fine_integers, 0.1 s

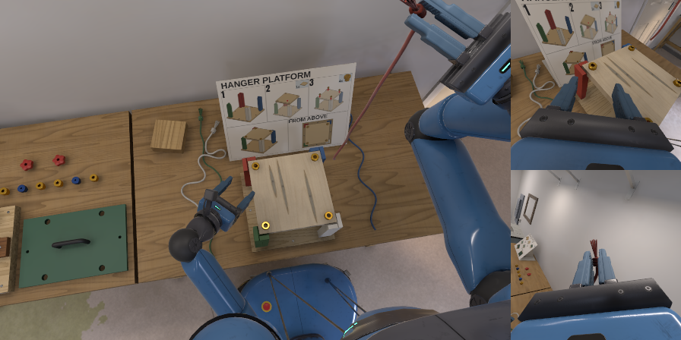R 449 -75 1626, 66 72 20, 49 -62 61, 14. L 431 181 1071, 63 -62 -47, -70 -72 0, 64. Base. Camera 175 172 1940, 33 -5 -94, -16 -99 -1
44915,-7502,162568,-14037,-13113,-23373,1435,43079,18121,107095,22292,-9013,13354,6385,0,0,0

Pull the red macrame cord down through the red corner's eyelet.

44905,-3626,163158,-14081,-12160,-23199,1090,43073,18119,107107,22281,-9016,13355,6385,-4,3,-1
